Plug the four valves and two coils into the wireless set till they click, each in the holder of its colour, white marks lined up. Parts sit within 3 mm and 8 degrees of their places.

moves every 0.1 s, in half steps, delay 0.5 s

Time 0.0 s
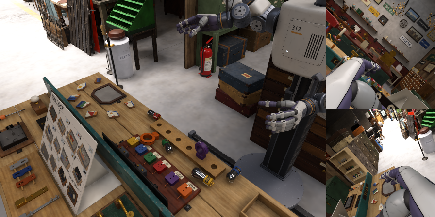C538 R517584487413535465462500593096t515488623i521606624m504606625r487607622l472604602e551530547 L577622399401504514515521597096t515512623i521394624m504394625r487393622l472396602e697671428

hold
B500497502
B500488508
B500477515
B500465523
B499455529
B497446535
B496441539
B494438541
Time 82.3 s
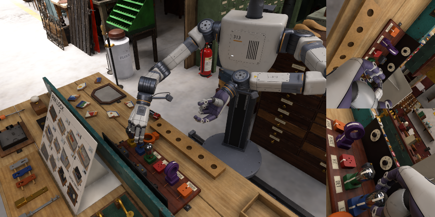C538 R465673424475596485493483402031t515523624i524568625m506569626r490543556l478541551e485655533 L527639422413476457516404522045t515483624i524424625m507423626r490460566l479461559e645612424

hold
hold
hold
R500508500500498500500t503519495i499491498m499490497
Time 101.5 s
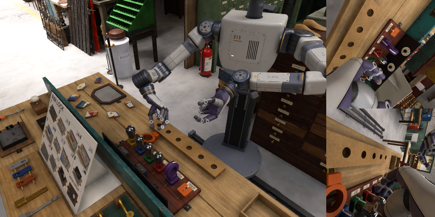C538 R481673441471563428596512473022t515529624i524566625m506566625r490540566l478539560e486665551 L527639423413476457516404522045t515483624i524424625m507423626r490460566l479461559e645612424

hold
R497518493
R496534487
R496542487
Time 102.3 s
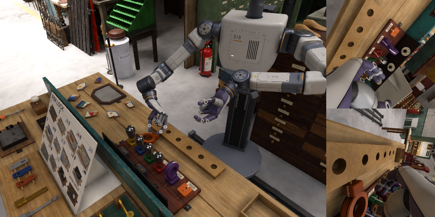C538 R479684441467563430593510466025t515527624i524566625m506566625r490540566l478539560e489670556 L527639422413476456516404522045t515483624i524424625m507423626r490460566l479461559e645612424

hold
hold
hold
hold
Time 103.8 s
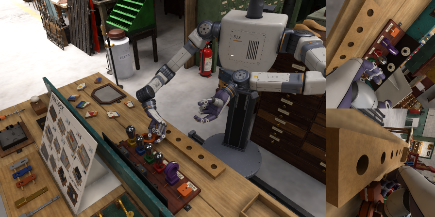C538 R478692438467563430593510466010t515534625i524560625m506559626r490540566l478539560e492672554 L527639422413476457516404522045t515483624i524424625m507423626r490460566l479461559e645612424

Ri499494498r500500497l501500497
Rt501513496r500500497l501500497
Rm499493497r500500497
Rr500500497l500500498
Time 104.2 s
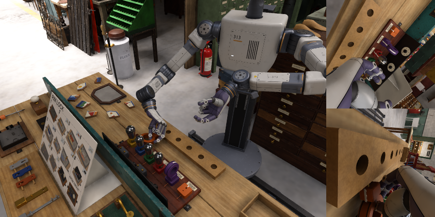C538 R478692438467563430593510466008t515535624i524558625m506557625r490540566l479539559e492672554 L527639422413476456516404522045t515483624i524424625m507423626r490460566l479461559e645612424

hold
R496488497r500501497l500500498 L502498502507494505500t500511500i500488500m500489500
R493468495 L503490505522482512500t500520500i500479500m500480500
R492458490490502512500 L505486507535470518500
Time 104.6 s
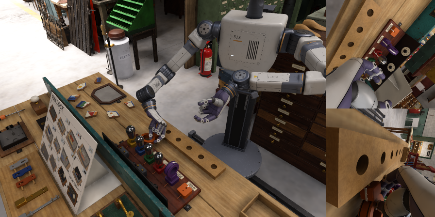C538 R478692438467563430593510466007t515536624i524558625m506557625r490540561l480539555e492672554 L527639422413476457516404522045t515483624i524424625m507423626r490460566l479461559e645612424

R500460488474506530500r499501499l500501499 L505482509544462524500
R513468486464508544500 L505482507548460529500
R524466482457508549500 L504484503547458531500
R533466473454504553500r500501499l500501499 L500488498549456533500
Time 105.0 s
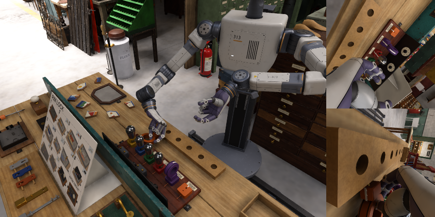C538 R478690438467563430593510466006t515536624i524558625m506557625r491540558l479539553e491671553 L527638423415475453517403519058t515489625i524417626m507417626r490460566l479461559e644613424

R540466468456500553500 L497490493547456533500
R547464464460494556500e538530494 L496492489547458533500
R556462457465490559500 L494496487547458533500
R563462452477488561500 L493496484545458532500
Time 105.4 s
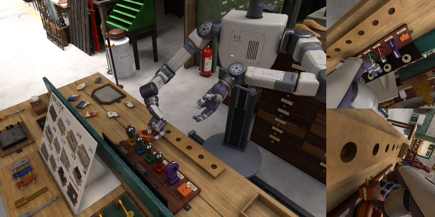C538 R478681434450535420587526457006t515536624i524558625m506557625r490541557l479540552e494675558 L529635423438482423535407493085t515503624i524403625m507403626r490460566l479461559e638619425

R566462449491488563500 L491498482545456532500
R564468450507492564500 L491500480545456534500
R561476456521496563500e522502433 L489502480543456534500
R553484463532504559500 L490502478543456532500
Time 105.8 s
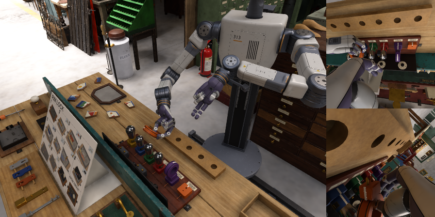C538 R488672427448491415574544450006t515536624i524558625m506557625r490542556l478541551e501681558 L530634420467501406560423478085t515503624i524403625m507403626r490460566l479461559e630625427

R546492470539510556500 L488504476543454532500
R537500476544518550500 L489506472543452534500
R530506479545524544500 L489508472541452534500
R525512482543530542500 L489510472541454532500
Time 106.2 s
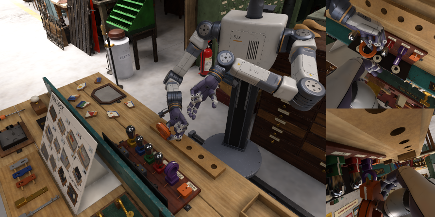C538 R500665418461472412555570454006t515536624i524558625m506557625r490542556l478541551e505681547 L529635417491524403580444478085t515503624i524403625m507403626r490460566l479461559e622630430

R521516487544532538500e525466415 L489510470541454532500e473504514
R516520493539534533500e524464423 L487510469539452531500
R509520495532532528500 L487512469540450529500
R505516497523522518500 L489514472540450529500
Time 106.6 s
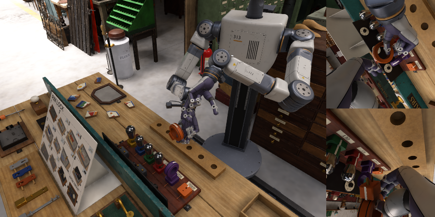C538 R509664412463483409520595474006t515536624i524558625m506557625r490542556l478541551e510679531 L527637412512553416595469494085t515503624i524403625m507403626r490460566l479461559e615634434

R502508498513512508500t499513496i498493498m500494498r500501499l500501500 L489514470540450529500
R500502500 L489516472540450527500e483490507
L488516474540448525500e487482504
L491516472540446525500e492476499
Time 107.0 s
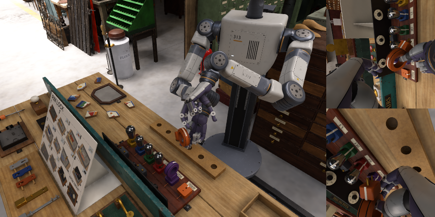C538 R512668409446496416491600501006t515536624i524558625m506557625r490542556l478541551e515673516 L526640407522578441597488521085t515503624i524403625m507403626r490460566l479461559e610635437

L492518474539446523500e497470493
L492518476539446523500e499468492
L494518479539444521500e499470494
L493520483541444519500e496472497
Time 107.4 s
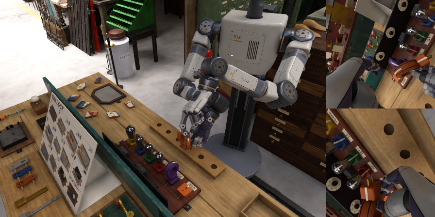C538 R512670409440499420485598509006t514537624i523558626m506558626r490543556l478542551e517672512 L523644401520596479583495556085t515503624i524403625m507403626r490460566l479461559e606633439

L493520484542444518500e494472499
L494518489540444515500e492472499
L495518491538444513500e496472497
L497518495541442511500e498472498
